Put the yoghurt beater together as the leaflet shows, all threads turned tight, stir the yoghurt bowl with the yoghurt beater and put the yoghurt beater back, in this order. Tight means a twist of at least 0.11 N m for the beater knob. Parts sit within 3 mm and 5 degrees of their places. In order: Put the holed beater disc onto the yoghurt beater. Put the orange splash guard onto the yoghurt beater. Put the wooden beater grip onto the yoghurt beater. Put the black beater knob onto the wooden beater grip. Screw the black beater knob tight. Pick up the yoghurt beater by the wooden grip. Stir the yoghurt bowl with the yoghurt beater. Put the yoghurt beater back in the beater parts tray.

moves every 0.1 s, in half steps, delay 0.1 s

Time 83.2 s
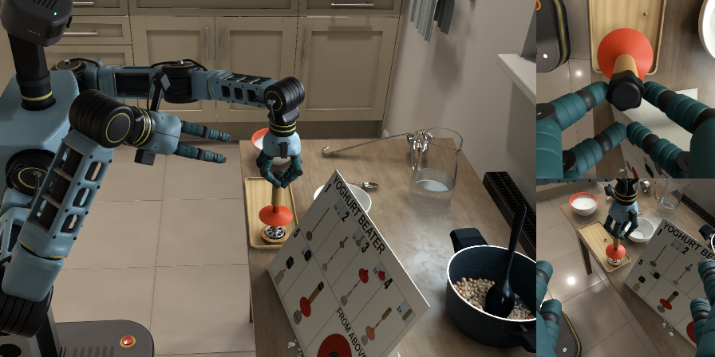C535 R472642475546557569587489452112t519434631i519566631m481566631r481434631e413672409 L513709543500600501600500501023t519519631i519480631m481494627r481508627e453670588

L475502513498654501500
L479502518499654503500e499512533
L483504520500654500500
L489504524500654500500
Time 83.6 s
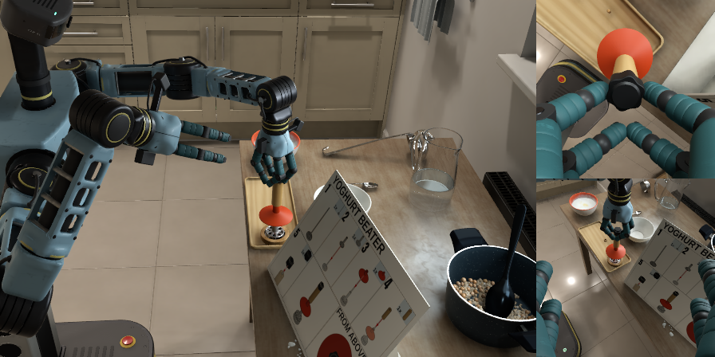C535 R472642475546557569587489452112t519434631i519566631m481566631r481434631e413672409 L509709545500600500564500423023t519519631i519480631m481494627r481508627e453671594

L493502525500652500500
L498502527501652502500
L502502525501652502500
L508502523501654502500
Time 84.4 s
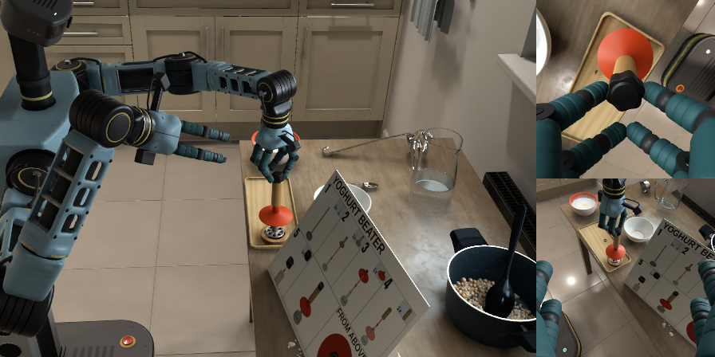C535 R472642475546557569587489452112t519434631i519566631m481566631r481434631e413673409 L511709552501600499411500454023t519519631i519480631m481494627r481508627e453671601

L520502502501644502500
L513502499500604500500
L506502499
Lt500490497i500516494m500502499r500498499
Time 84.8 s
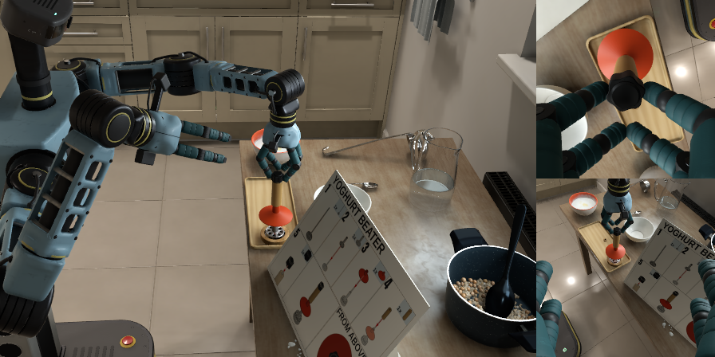C535 R472642475546557569587489451112t519434631i519566631m481566631r481434631e413673409 L514709553500600499406500534023t519519631i519480631m481494627r481508627e453669597

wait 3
Lt500495499i500508498m500501500r500499500
L496500502t499500500i500500501m500500501r500501500
L496498502t500502500i500498500m500498500r500502500
L496498502500492500500t500504500i500496500m500496500r500504500
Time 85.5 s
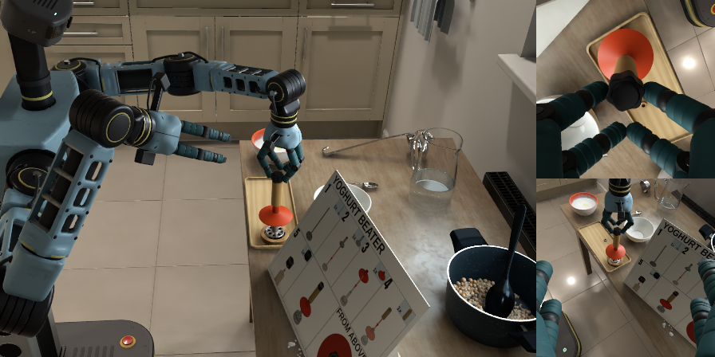C535 R472642475546557569587489452112t519434631i519566631m481566631r481434631e413673409 L515709553500600499409500541026t519520631i519479632m481493627r481508628e453669596

L490498502500452500500t500507500i500493499m500487501r500512501
L482498503500404500500t500507500m500485503r500514503
L475498502500368500500t500503500i500498500m500486503r500512503
L473498498500354500500m500491502r500508502e502516514
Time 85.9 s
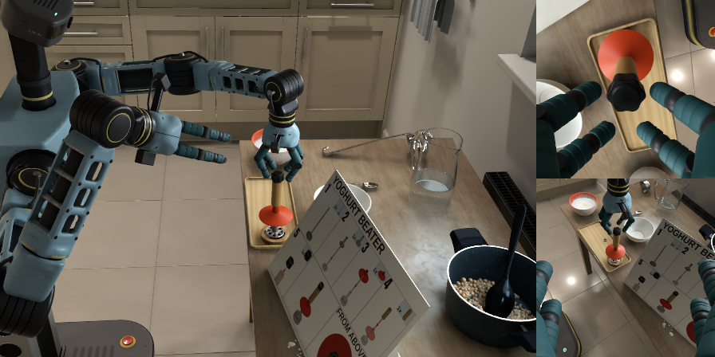C535 R472642475546557569587489452112t519434631i519566631m481566631r481434631e413673409 L513709553500600499400500509039t519527631i519473631m481481629r481520629e453670598

L475500493500348500500t500499500r500505501e501514508
L477500488500348500500m500497501
L482500484500348500500
L486498482500348500500
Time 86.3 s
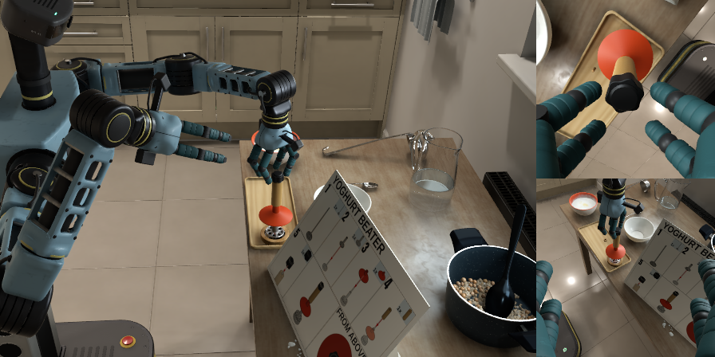C535 R472642475546557569587489452112t519434631i519566631m481566631r481434631e412672409 L509709551501600500430501429038t519527631i519473631m481475631r481526631e453672600

L491498480500348500500m500499500
L495500478500348500500
L501500478500348500500
L506500478500348500500
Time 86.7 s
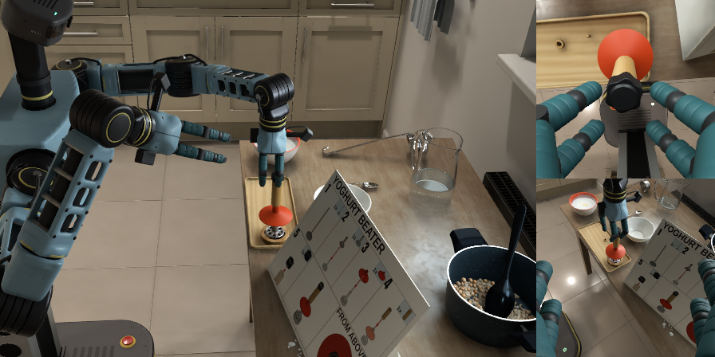C535 R472642475546557569587489452112t519434631i519566631m481566631r481434631e412672409 L508709547500600501512501401037t519527631i519474631m481474631r481526631e453672598

L510498483499348498500
L513498486499348498500
L518498492499348498500
L520498496500350500500
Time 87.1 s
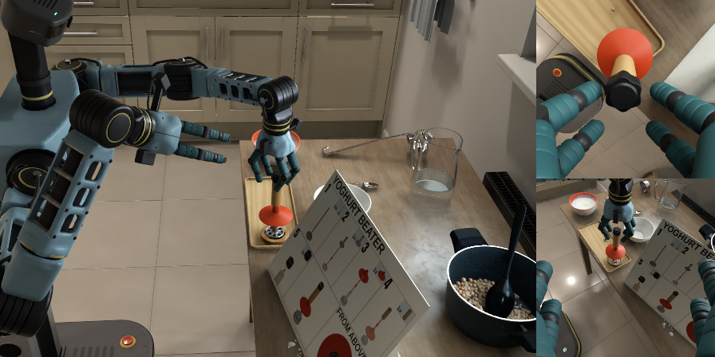C535 R472642475546557569587489452112t519434631i519566631m481566631r481434631e412672409 L511709544500600500585500447037t519527631i519474631m481473631r481526631e453671593

L522500500500350500500
L521498504500350500500
L520498511502348499500
L517498514502348499500
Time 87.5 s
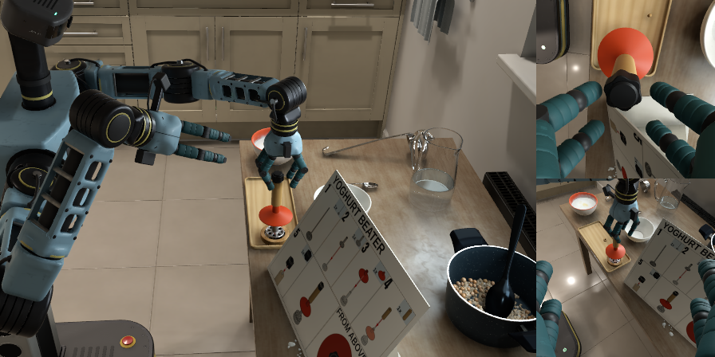C535 R472642475546557568587489451112t519434631i519566631m481566631r481434631e412672409 L515709544499600500595501532037t519527631i519474631m481473631r481526631e453670586

L512500519502348499500
L508500523499348498500
L502500525499348498500e505512517
L498498527499350498500e506516524
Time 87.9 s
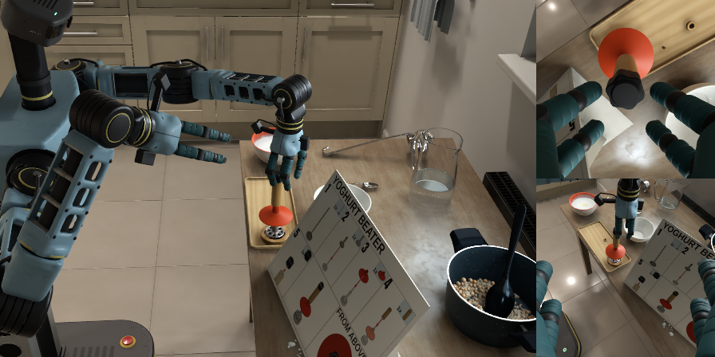C535 R472642475546557569587489452112t519434631i519566631m481566631r481434631e412672409 L517709547499600500534500594037t519527631i519474631m481473631r481526631e452669584

L494500527500350500500
L489498526500356500500t500495500i500506500m500506500r500496500
L488500518500398500500t500490500m500510500
L491500510500446500500t500495500i500506500m500505500r500496500
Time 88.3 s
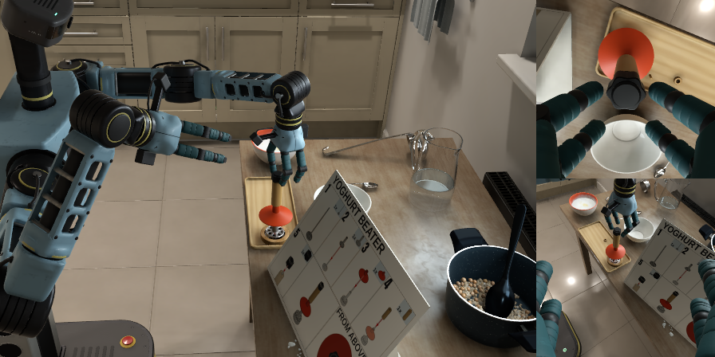C535 R472642475546557569587489452112t519434631i519566631m481566631r481434631e413673409 L517709551500600500450500587032t519524631i519476631m481476631r481524631e453672589

Lt500495500i500506500m500505500r500496500
Lt500501500i500501499m500503500r500496500
Li500500499r500496500
Lt500498500i500504499r500499500
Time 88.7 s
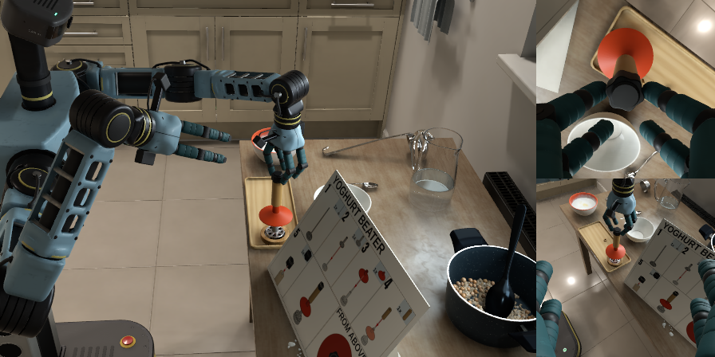C535 R472642475546557569587489452112t519434631i519566631m481566631r481434631e413673409 L517709551500600500439500579027t519521631i519478631m481482631r481520631e453672591

Lt500490497i500515496m500512496r500489497
Lt500483494i500526490m500522490r500479491
Lt500481492i500529487m500523488r500477489
Lt500484494i500525490m500512494r500488494
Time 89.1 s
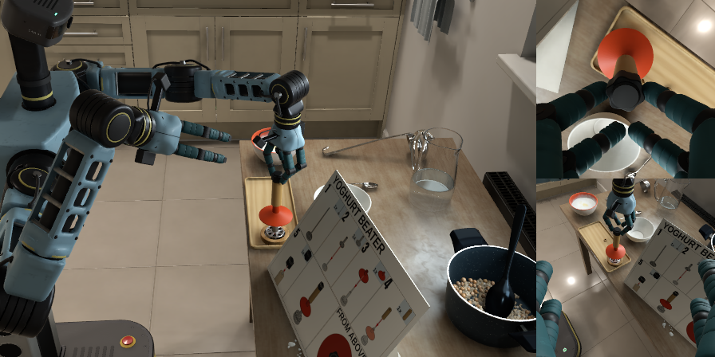C535 R472642475546557569587489452112t519434631i519566631m481566631r481434631e413673409 L517709551500600500439500579023t519519631i519480631m481495626r481507627e453672591

Lt500487495i500521491m500505497r500495497
Lt500488496i500519493m500503499r500497499
L496500502t500489496i500517493m500502499r500498499
L498502501500508500500t500490497i500516495m500501500r500499500
L502502495500548500500m500501500
L503502488500596500500t500491497i500515495r500499500
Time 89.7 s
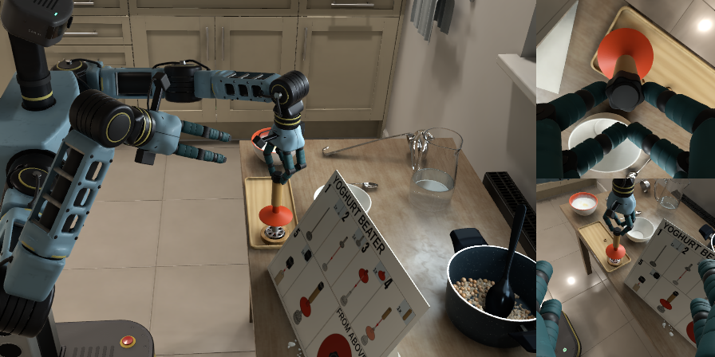C535 R472642475546557569587489452112t519434631i519566631m481566631r481434631e413673409 L517709551500600500441500581023t519519631i519480631m481495627r481508627e453672591

L505502481500632500500m500500499r500499500
L501502478500648500500
L495502478500652500500m500500499r500500499
L491502480500652500500
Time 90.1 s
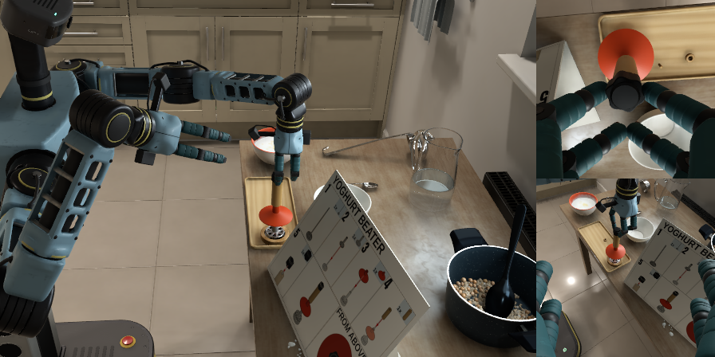C535 R472642475546557569587489451112t519434631i519566631m481566631r481434631e413673409 L518709548499600500511500599023t519519631i519480631m481494627r481508628e453670586

L486502482499652498500m500501500r500499499
L482502484499652498500t500490497i500517494m500502500r500498499
L477502488499652498500t500489497m500503499r500497499
L475502493500652500500i500518494
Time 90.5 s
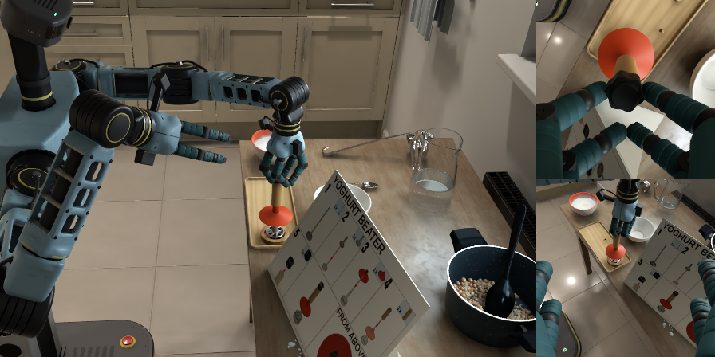C535 R472642475546557569587489452112t519434631i519566631m481566631r481434631e413673409 L516709544499600500584500554023t519519631i519480631m481494627r481509627e452670585

L475502498500652500500i500517494
L475502502500652500500
L475502508500652500500t500491497i500516495m500501500r500499500
L476502515500652500500
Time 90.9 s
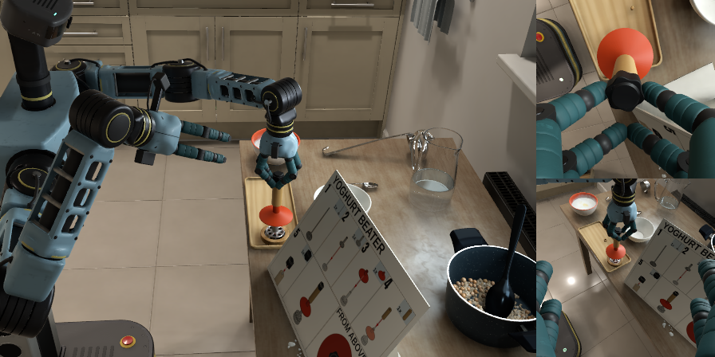C535 R472642475546557569587489452112t519434631i519566631m481566631r481434631e413673409 L512709543500600501595500468023t519519631i519480631m481495626r481508627e453671589

L478502520498652501500i500515495m500501500
L483502522498652501500m500501500r500499500e503512532
L489502524499652503500t500492497i500514495m500499500r500500499
L493502525501652502500r500501500
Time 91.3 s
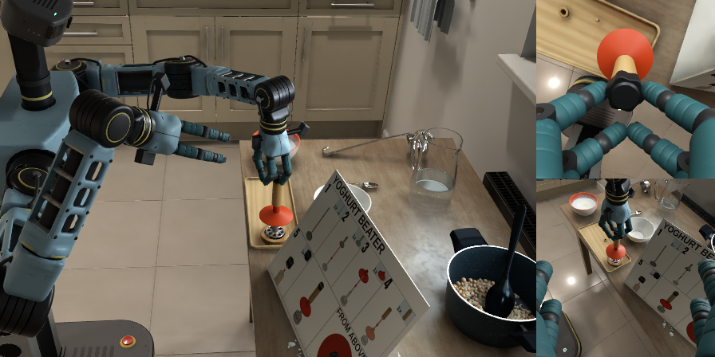C535 R472642475546557569587489452112t519434631i519566631m481566631r481434631e413673409 L509709546501600500535500406023t519519631i519480631m481494627r481509627e453672596

L498502527500652500500
L502502525500652500500t500491497i500515495m500502499r500498500
L508502525500652500500t500489497i500518494m500504499r500496499
L511502521500652500500t500488496i500519493m500505498r500495498
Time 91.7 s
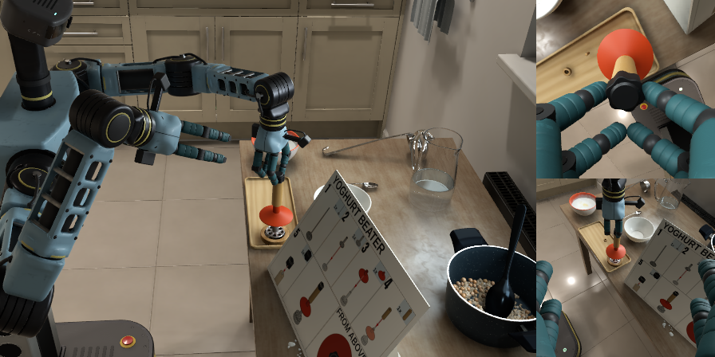C535 R472642475546557569587489452112t519434631i519566631m481566631r481434631e413673409 L509710550501600500449501414023t519519630i519480631m481494627r481509627e453672600

L516502517500652500500m500504498
L519502514501652502500t500489497i500518494m500503499r500497499
L520502507501654502500t500490497i500517494m500502499r500498499
L520502502500644500500
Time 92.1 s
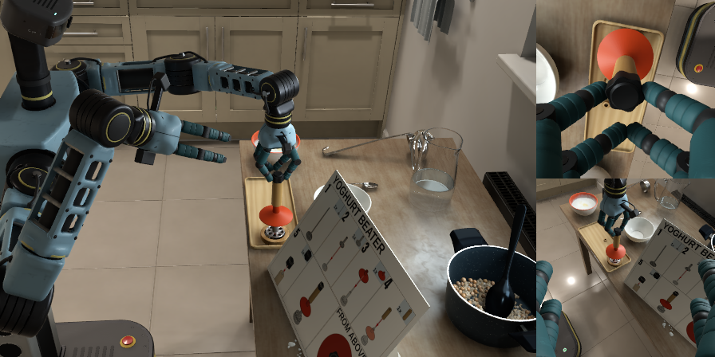C535 R472642475546557569587489452112t519434631i519566631m481566631r481434631e413673409 L512710553500600500401500486023t519519631i519480631m481495627r481508627e453671600

L515502500500604500500i500516495m500501499r500499499
hold
Lt499491497
hold
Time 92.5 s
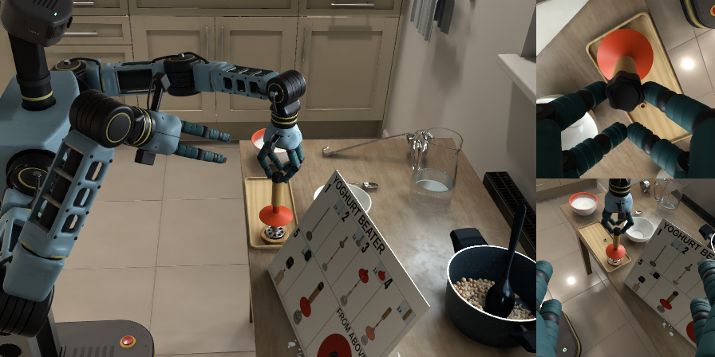C535 R472642475546557569587489451112t519434631i519566631m481566631r481434631e413673409 L515710553500600499409500541023t519519631i519480631m481494627r481508627e453670596

L496502502
Lt500490496i500517494m500502499r500498499
hold
Lt500495499i500509498m500501500r500499500
L497500503t500500501i500500501m500499500r500501500
L497498503t500502500i500498500m500498500r500502500
Lt500504500i500496500m500496500r500504500
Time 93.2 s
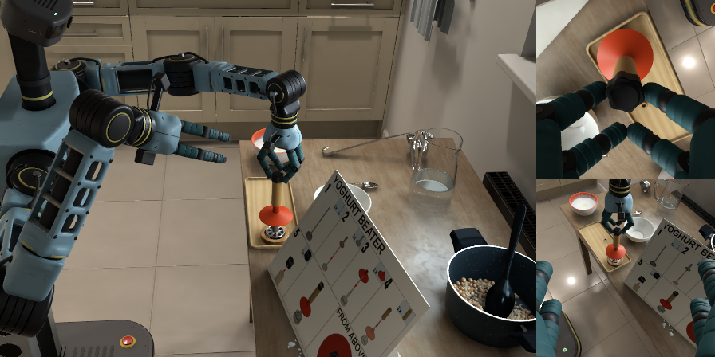C535 R472642475546557569587489452112t519434631i519566631m481566631r481434631e413673409 L515710552500600499409500542026t518520631i519479632m481494627r481509627e453669596

L493498503500474500500t500507500i500493499m500487502r500511502
L486498504500430500500m500485503r500513503
L479498502500390500500t500503500i500498500m500486503r500512503
L477498501500368500500m500491502r500508502
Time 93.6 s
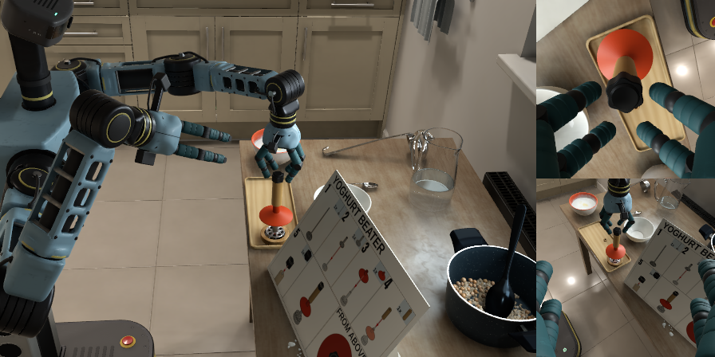C535 R472642475546557569587489452112t519434631i519566631m481566631r481434631e413673409 L514709553500600500402500520038t518527631i519473631m481482629r481519629e453670597

L475498498500360500500m500494501r500505501
L477500492500358500500m500496501r500503501e499514509
L479500487500358500500
L482500484500358500500
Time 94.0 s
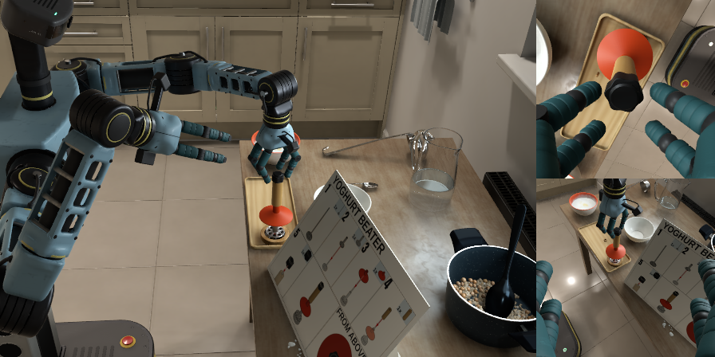C535 R472642475546557569587489452112t519434631i519566631m481566631r481434631e413673409 L510709552500600500418500443038t518527631i519473631m481474630r481526631e453671600

L486498482500358500500
L490498481500356500500
L496498480500358500500
L500500480500358500500
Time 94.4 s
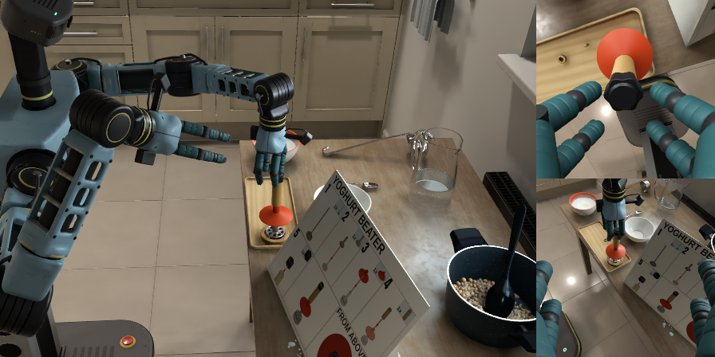C535 R472642475546557569587489452112t519434631i519566631m481566631r481434631e412672409 L508709548500600500488500401038t518527631i519473631m481474631r481526631e453672599

L505500481500358500500
L509500481499358498500
L513498486499358498500
L515498489502358499500
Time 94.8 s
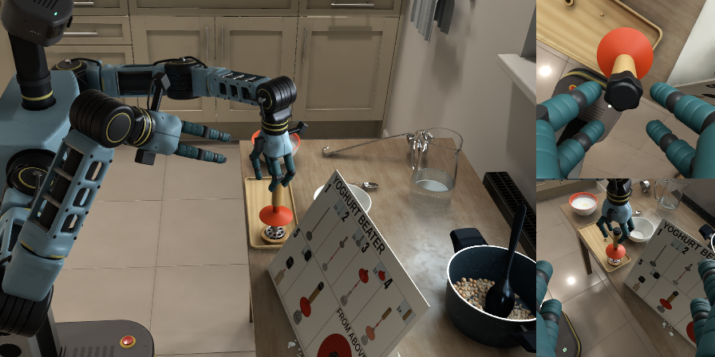C535 R472642475546557569587489451112t519434631i519566631m481566631r481434631e412672409 L510709545500600500566500425038t518527631i519473631m481474631r481526631e453672594

L517498495500358500500
L519498498500358500500
L520498502499358498500
L520498507502358499500
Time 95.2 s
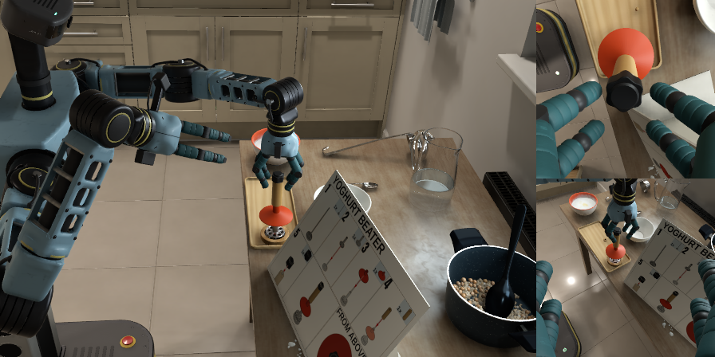C535 R472642475546557568587489451112t519434631i519566631m481566631r481434631e413672409 L513709544499600500600501498038t518527631i519473631m481474631r481526631e453670589

L518500512502358499500
L515500515502358499500
L509500516499382498500t500495500i500505500m500504500r500495500
L503498512499428498500
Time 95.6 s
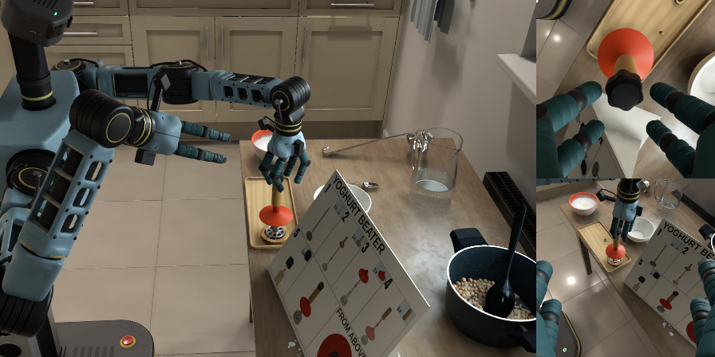C535 R472642475546557569587489452112t519434631i519566631m481566631r481434631e413672409 L517709545499600500568500573037t518527631i519474631m481474631r481526631e452669584

Lt500495500i500506500m500504500r500495500
L497498503500492500500t500496500i500506500m500504500r500495500
Lt500496500i500506500m500504500r500495500
Lt500501500i500500499m500504500r500495500
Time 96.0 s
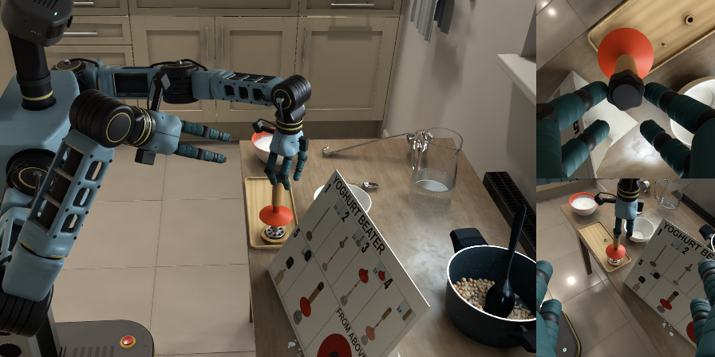C535 R472642475546557569587489452112t519434631i519566631m481566631r481434631e413672409 L517709546499600500551500586026t518521631i519479632m481479631r481520631e452669584

Li500500499m500504500r500495500
Lm500504500r500495500
Lm500504500r500495500
L496500502m500504500r500495500
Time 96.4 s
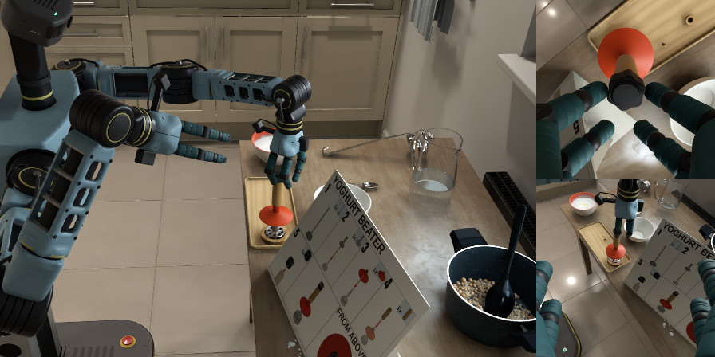C535 R472642475546557569587489452112t519434631i519566631m481566631r481434631e413672409 L517709546499600500551500586028t518522631i519478631m481483631r481514631e452669584

Lm500504500r500495500
Lm500504500r500495500
Lm500504500r500495500
Lm500504500r500495500
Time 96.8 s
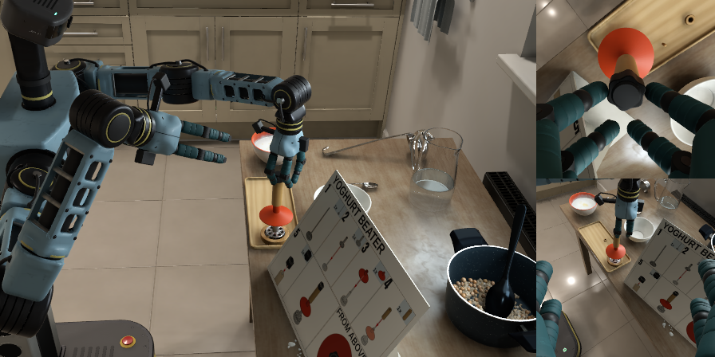C535 R472642475546557569587489452112t519434631i519566631m481566631r481434631e413672409 L517709546499600500551500586028t518522631i519478631m481488631r481508631e452669584

Lm500504500
Lm500504500
Lm500504500
Lm500505500
Lt500495499i500507498m500507497r500492496
Lt500487496i500520493m500518490r500480489
Lt500480491i500531485m500528481r500470479
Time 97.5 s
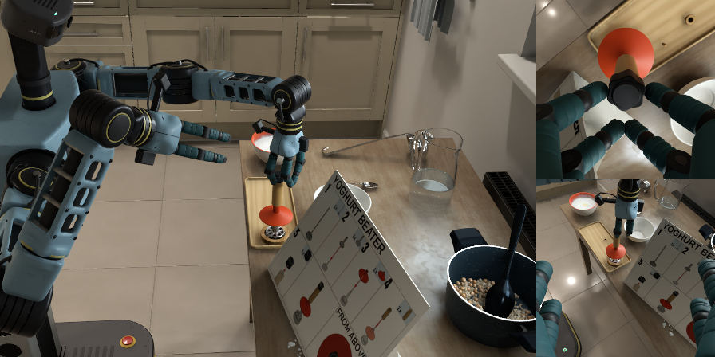C535 R472642475546557569587489452112t519434631i519566631m481566631r481434631e413672409 L517709546499600500551500586027t518522631i519479631m481493631r481506632e452669584

Lt500479491i500532484m500529480r500469478
Li500532483m500529480r500469478
hold
hold
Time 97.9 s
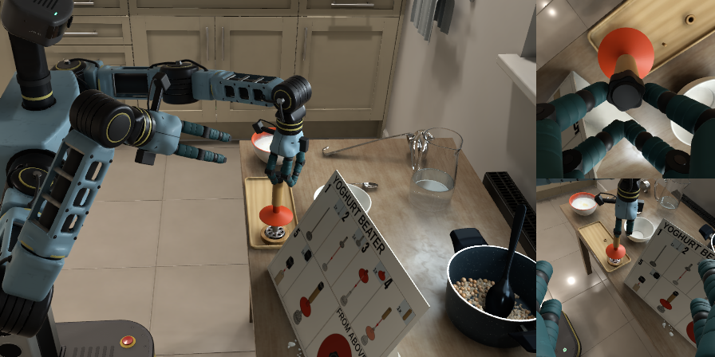C535 R472642475546557569587489452112t519434631i519566631m481566631r481434631e413672409 L517710546499600500551500586022t518519630i519481631m481494630r481504631e452669584

hold
L497500503
L497502503
L496506502
L496508502
L496512502
L497514503
L496516500500526500500
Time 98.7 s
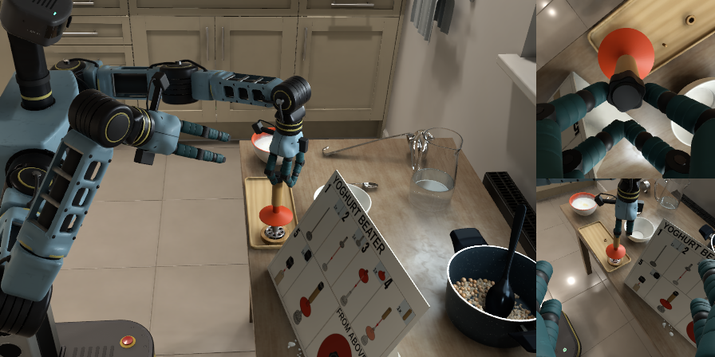C535 R471642475546557569587489452112t519434631i519566631m481566631r481434631e412672409 L517710546499600500551500586022t518519630i519481630m481494630r481504631e452669584

L491514493500570500500
L486514488500612500500
L483514490500636500500e503520516
L480514493498644501500
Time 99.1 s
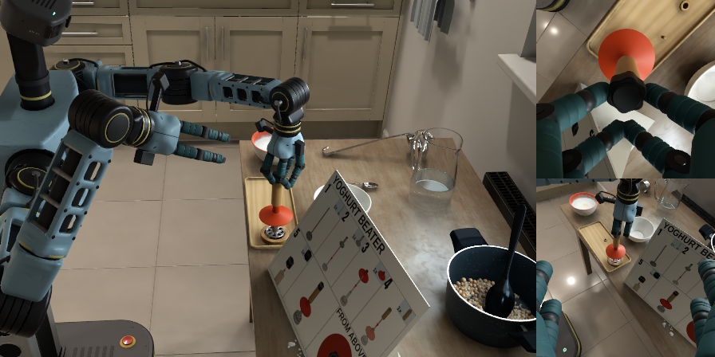C535 R471642475546557569587489452112t519434631i519566631m481566631r481434631e413672409 L516710545499600501575500566022t518520630i519482630m481494630r481504631e452669584

L477514497498646501500
L477514501498646501500
L476514506498646501500
L479514511498646501500
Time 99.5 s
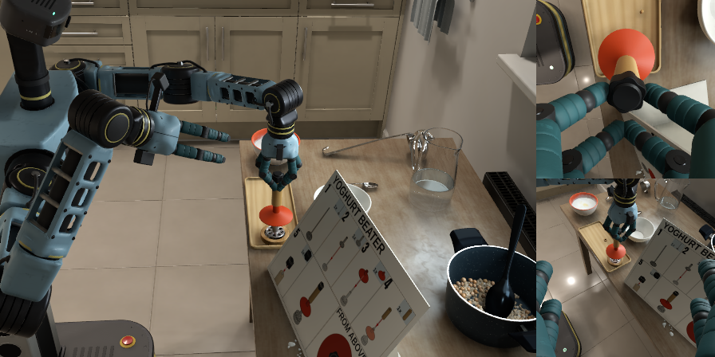C535 R471642475546557569587489452112t519434631i519566631m481566631r481434631e413672409 L512710543500600502599500488022t518519630i519481630m481494630r481504631e453671588

L480514515496646502500
L484514518497646503500
L487514521499646503500
L492514523499646503500
